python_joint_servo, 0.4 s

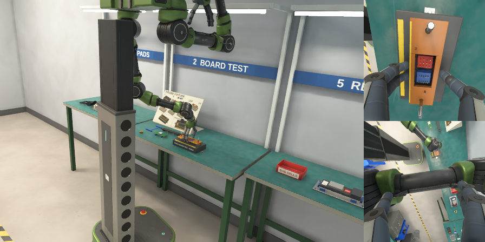R joints -2 77 129 -1 113 1, 266 -213 1619, 0 0 -100, 100 0 0, 126, tips 0 -75 146, 12 74 147, -12 74 147. L joints -43 1 78 -38 -60 -111, 422 -22 864, -1 0 -100, 98 21 -1, 58, tips 0 37 145, 12 -38 147, -12 -38 147. Torso joints 823. Base. Camera -719 -1320 1572, 60 73 -32, 79 -61 6
right.servo_j([-0.033, 1.352, 2.260, -0.022, 1.973, 0.017])
right.gripper.move(0.126)
right.move_thumb(0.000, -0.075, 0.146)
right.move_index(0.012, 0.074, 0.147)
right.move_middle(-0.012, 0.074, 0.147)
left.servo_j([-0.757, 0.023, 1.355, -0.656, -1.046, -1.931])
left.gripper.move(0.058)
left.move_thumb(0.000, 0.037, 0.145)
left.move_index(0.012, -0.038, 0.147)
left.move_middle(-0.012, -0.038, 0.147)
torso.move(0.823)
base.move(0.000, 0.000, 0.000)

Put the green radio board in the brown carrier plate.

left.servo_j([-0.758, 0.015, 1.391, -0.647, -1.069, -1.950])
left.gripper.move(0.064)
left.move_thumb(0.000, 0.041, 0.145)
left.move_index(0.012, -0.040, 0.147)
left.move_middle(-0.012, -0.040, 0.147)
